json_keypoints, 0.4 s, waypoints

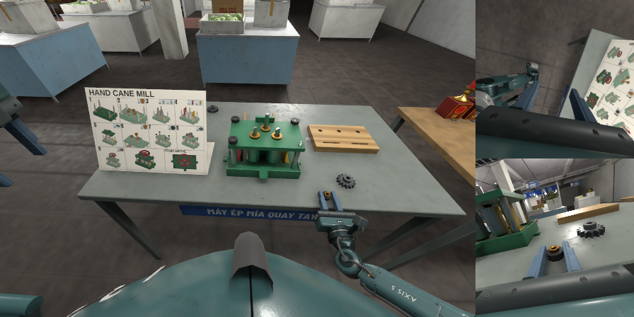R 469 -280 812, 100 -1 -1, -1 -100 -1, 30. L 299 381 1118, 0 1 -100, 100 2 0, 60. Base. Head 3 46. Camera 110 4 1343, 70 4 -72, 5 -100 0
{"right": {"points": [348.8, -279.7, 812.7, 468.9, -255.4, 811.9, 468.6, -305.5, 811.4]}, "left": {"points": [299.5, 379.7, 1237.9, 339.1, 382.1, 1117.8, 258.8, 380.4, 1118.1]}, "base": [0.0, 0.0, 0.000], "head": [0.052, 0.798]}

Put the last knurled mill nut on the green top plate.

{"right": {"points": [348.7, -279.6, 838.5, 468.7, -270.4, 837.6, 468.6, -290.5, 837.4]}}
